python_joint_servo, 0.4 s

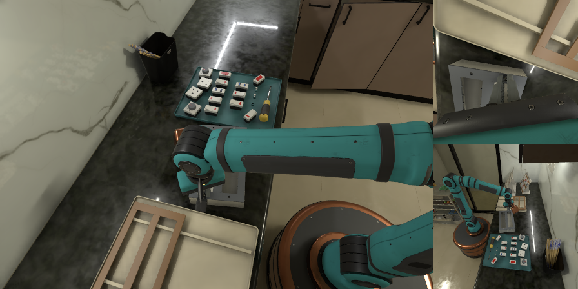R joints 12 -5 114 0 71 57, 582 -108 61, 0 0 -100, 94 35 0, 8. Base. Camera 513 157 692, 6 -57 -82, -100 -6 -3
arm.servo_j([0.205, -0.083, 1.983, 0.004, 1.238, 1.003])
arm.gripper.move(0.008)
base.move(0.000, 0.000, 0.000)

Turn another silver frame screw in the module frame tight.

arm.servo_j([0.205, -0.084, 1.982, 0.003, 1.237, 2.042])
arm.gripper.move(0.000)
